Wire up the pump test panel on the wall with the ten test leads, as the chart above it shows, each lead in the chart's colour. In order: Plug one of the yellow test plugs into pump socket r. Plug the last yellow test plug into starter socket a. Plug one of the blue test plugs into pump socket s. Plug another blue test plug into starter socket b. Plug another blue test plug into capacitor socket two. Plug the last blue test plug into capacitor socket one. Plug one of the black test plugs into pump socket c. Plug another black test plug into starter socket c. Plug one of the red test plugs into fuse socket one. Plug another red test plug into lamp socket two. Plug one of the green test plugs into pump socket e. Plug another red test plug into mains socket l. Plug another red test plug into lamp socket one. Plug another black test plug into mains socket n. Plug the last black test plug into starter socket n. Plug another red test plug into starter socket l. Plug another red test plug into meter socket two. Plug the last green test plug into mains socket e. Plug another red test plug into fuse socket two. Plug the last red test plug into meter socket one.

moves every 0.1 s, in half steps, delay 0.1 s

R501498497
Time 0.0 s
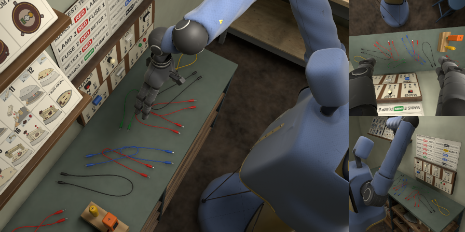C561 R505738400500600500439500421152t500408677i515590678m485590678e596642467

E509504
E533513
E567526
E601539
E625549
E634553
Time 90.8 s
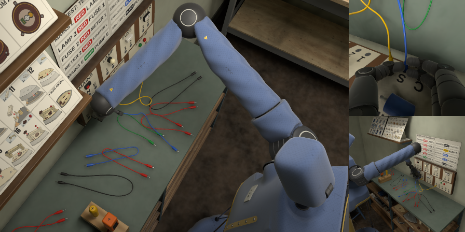C561 R443843447481584551457539419002t500484661i515507659m485509661e531710457

R487494501504496507500
hold
R486492499503498503500
hold
hold
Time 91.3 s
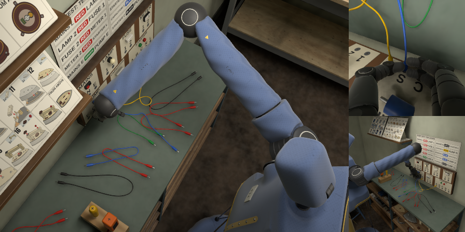C561 R443844447477582552457539419002t500484661i515507660m485509661e531710457

R489490499
R489486499
R487484498500498503500
R486484499501498504500
R484484500502496506500
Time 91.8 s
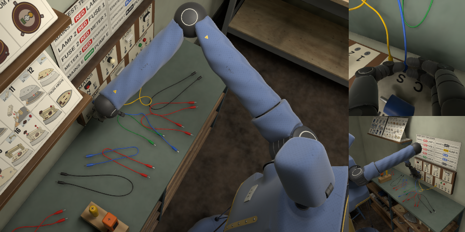C561 R443843447476582552457539418002t500484661i515507660m485509661e531710458

R483486502504496507500t500523484i500486491m500482489
R484490503
R483492504502498506500
R483494504
R484496506
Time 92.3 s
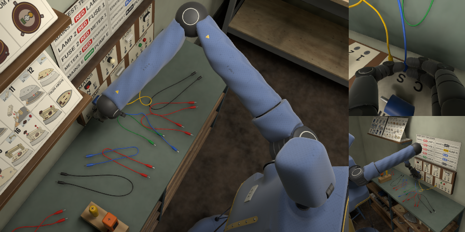C561 R443844447473581553457539418002t500484661i515507659m485509661e532710458

hold
hold
R493496501
R502496499e504496502
R503496497
hold
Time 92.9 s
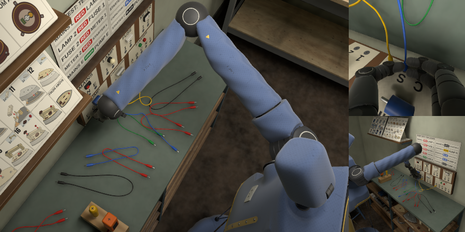C561 R443844447472580553457539418002t500484661i515507659m485509661e532709458

hold
hold
hold
Rt500521485i500488492m500484490
R503496497t500510491i500498497m500495495
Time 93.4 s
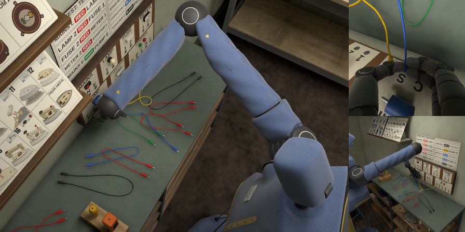C561 R443844447472580553457539418002t500484661i515507660m485509661e532709458

Rt500498497i500510500m500508498
Rt500492499i500514500m500512499
Rt500490500i500515501m500513499
Rt500493500i500508501m500508501
Rt500498499m500503500
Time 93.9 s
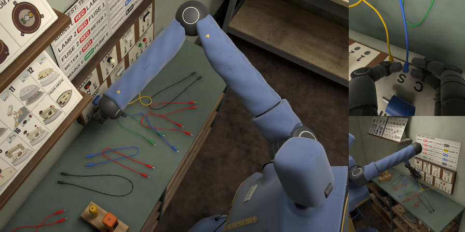C561 R443843447472580553457539418023t500476659i515522660m485522660e533709459

Rt500501499
Ri500499500
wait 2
R508482485
R517468474
R528460462
R538460456
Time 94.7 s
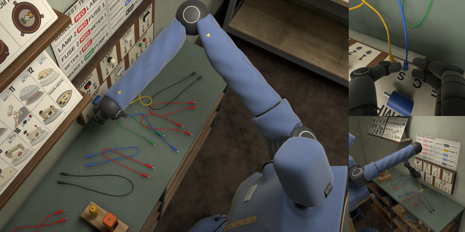C561 R445840444471580553457538418022t500477658i515521660m485522660e534706458

R541466440499498496500e499474487
R535476427495494491500e493478482
R500498412487486482500e481498482
R464520404479478476500e469524482
R442532400474474473500e463534482
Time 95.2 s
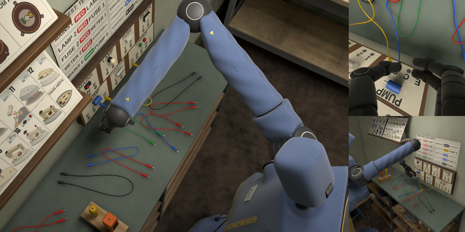C561 R451835425475585545467536413022t500477658i515521660m485522660e530703453

R436530402471470472500e462538480
R437528401472468474500e459540477
R439526402472466477500e454544471
R444530411473468478500e453544467
R450530421477472480500
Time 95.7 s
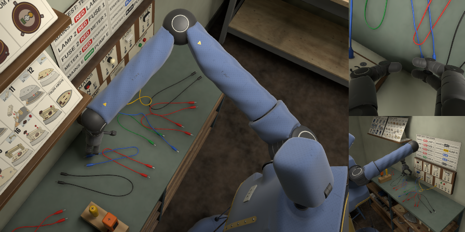C561 R435844400488598519499519402022t500477658i515521660m485522660e518711444

R459532435481476485500
R467532447484480490500
R476528460486484493500
R482524468490486495500
R489518478493492498500
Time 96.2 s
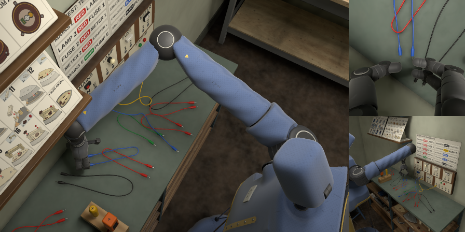C561 R426853385499600503519503402022t500477658i515521660m485522660e509720437

R494514487496496498500
hold
hold
hold
R498512494
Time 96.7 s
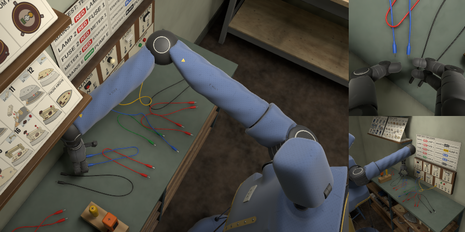C561 R425856383500600500522500403022t500477658i515521660m485522660e508722436

R495528491
R494540490e485530489
R494542490e485530489
R495544491e486534491
R499542496e490534495
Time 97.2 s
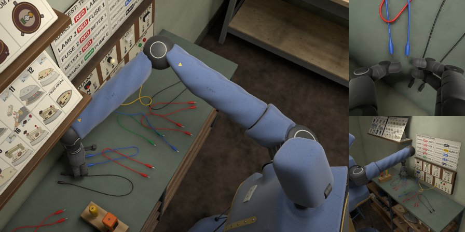C561 R423865381500600500522500403022t500477658i515521660m485522660e505729433

R511534498498500501500e498530507
R523522502e507518518
R531508505
R532502506
R530502503
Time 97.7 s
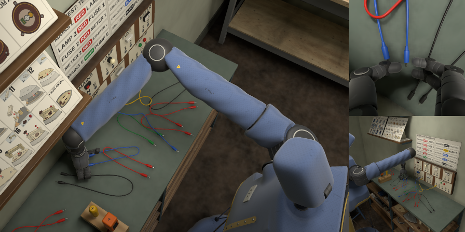C561 R427871382499600499522500403022t500477658i515521659m485522660e507731437

R527502503i500501501
R524502503t500499501
R521504503
R514506501t500499502m500500501
R510508499i500502502
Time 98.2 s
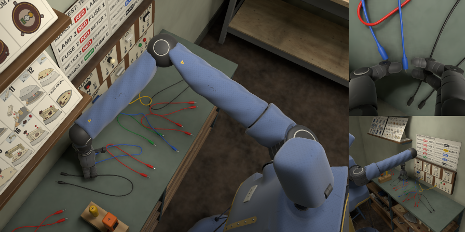C561 R433871383499600499523500403021t500478658i515521659m485522660e510731441

hold
Rm500500501
Rt500498502
Ri500503502
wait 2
R513504502500490500500t500497503i500503503
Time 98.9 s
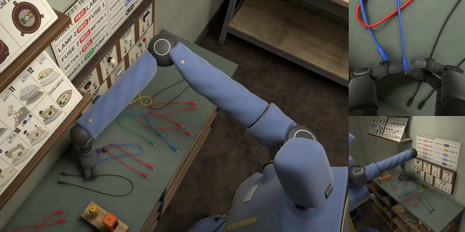C561 R433871383499600499523500403021t500478658i515521659m485521660e510731441

R520498504500482500500
R524498506500478500500i500503503
R521500506500480500500
R514506504500486500500i500502501e500500500
R507512499
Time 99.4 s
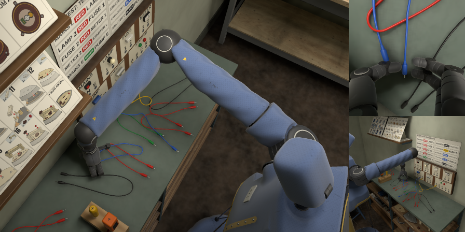C561 R437871385499600499538500407024t500476660i515523661m485522661e512728443

R504514499t500499501
R504512499t500500501i500501501
Rt500500501
Rm500500499
hold
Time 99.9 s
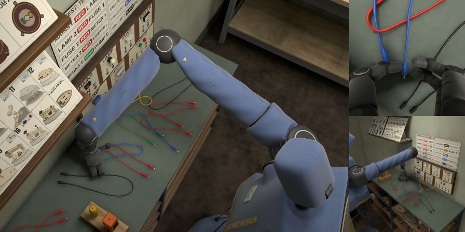C561 R437871385499600500538500408024t500476659i515523660m485521660e511728443

Rt500500501
Ri500500501
Rt500501500
Rt500502499i500498500m500498500
R506508498t500504498i500496499m500497499
R506502498500500500500
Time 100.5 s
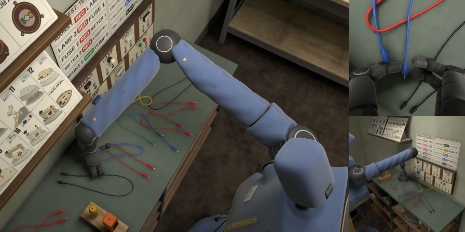C561 R437871385499600500538500408022t500477658i515522659m485521659e511728443

R506496500
R504500499t500501500
R503506497t500497502i500502501m500503501
R502508496t500496503i500503502
Rt500495503m500504502
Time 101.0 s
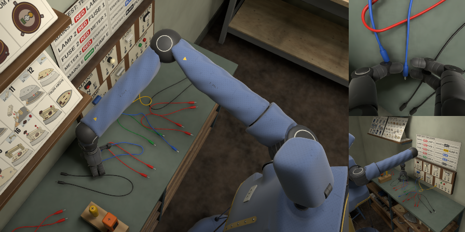C561 R438872385499600500538500408016t500480657i515519658m485519658e512728443

Ri500504503
Rt500495503i500505503m500504502
Rt500494504i500505504m500504503
Ri500506504m500504503
Rt500494504m500504503
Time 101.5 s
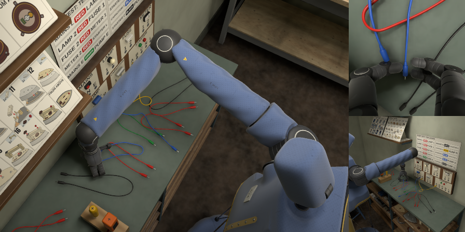C561 R438872385499600500538500408019t500478657i515519659m485521659e512728443

Ri500506504m500504503
Rt500504502i500497502m500497501
Rt500504501i500496501m500496501
Rt500505500m500495500
Rt500504500i500495500m500495500
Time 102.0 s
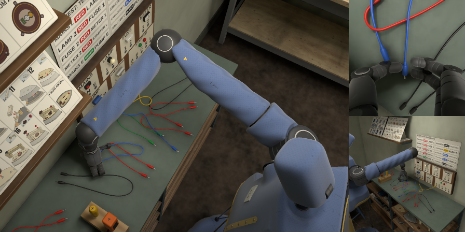C561 R438871385499600500538500408015t500480658i515518660m485518660e512728443

Ri500496501m500495501
Rt500502501i500496501m500496501
Rt500503501i500496501m500496501
Rt500498501i500496501m500501501
Ri500496501
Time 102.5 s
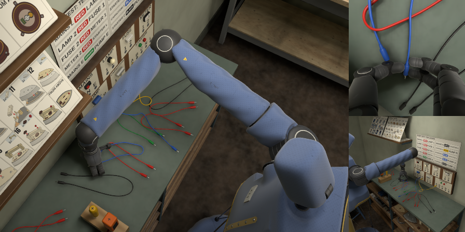C561 R438871385499600500538500408007t500484658i515512659m485513660e512728443

Rt500501500i500500501m500499500
Rt500504499i500498499m500496499
Rt500508497i500496498m500494498
R503504500t500509496i500494497m500493497
R503496500
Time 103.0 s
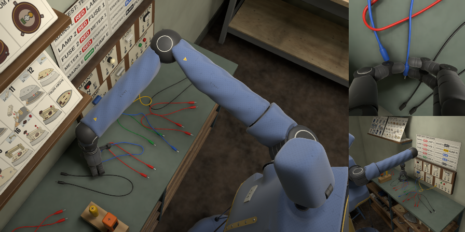C561 R438872385499600499538500408004t500485657i515511659m485512659e512729443

R503488500
R503480497m500493497
R502472496
R500466497
R500470497
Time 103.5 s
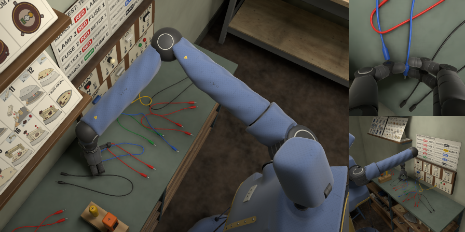C561 R438868385499600500538500408004t500485657i515511659m485512659e513725444

hold
Rt500508496i500494497m500493497
R502498499
hold
Ri500493497m500492497
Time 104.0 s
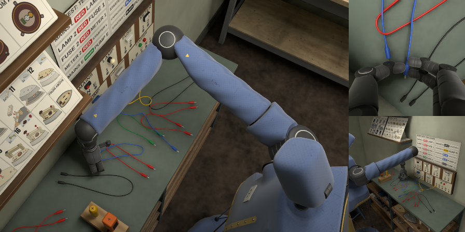C561 R438865385499600500538500408003t500486658i515510659m485512659e514724444

hold
R500488497e499492496
R503472497
R508456501500502503500
R518448505498504504500
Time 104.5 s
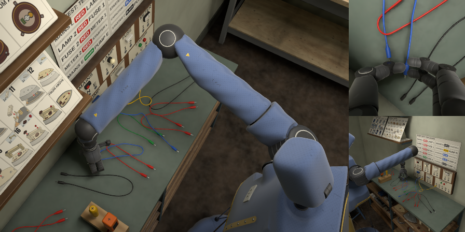C561 R438861385499600500538500408003t500486658i515510660m485511660e515721445

R526442509498508507500
R532436509498510510500
R539430511496510511500e558462545
R542424514496512511500
R547416515496514514500
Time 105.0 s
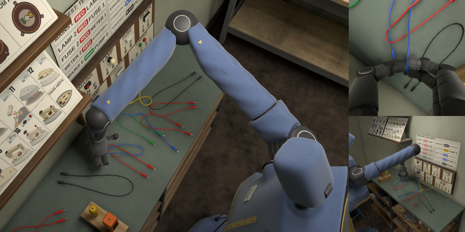C561 R446845388490599498531501405003t500486658i515510660m485511660e530710457

R551410516495514518500
R554402519493514522500e607466568
R557394519491516526500e619466566
R555388518490516528500e627476567
R555388518488516526500e632490566
